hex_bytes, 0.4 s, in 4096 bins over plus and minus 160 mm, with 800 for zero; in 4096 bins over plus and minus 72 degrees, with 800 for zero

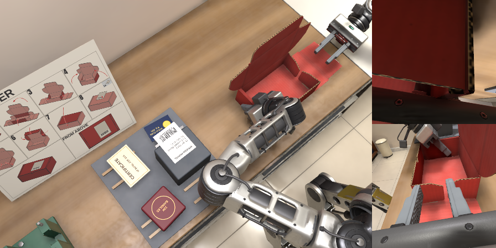R 430 956 630, -72 29 -63, -67 -7 74, 36. L 200 1033 494, -39 80 47, -77 0 -63, 9. Camera 1059, 1 92 39, 100 -1 0

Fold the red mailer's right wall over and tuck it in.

7967B16988F45805799448007FF800800800800FFF
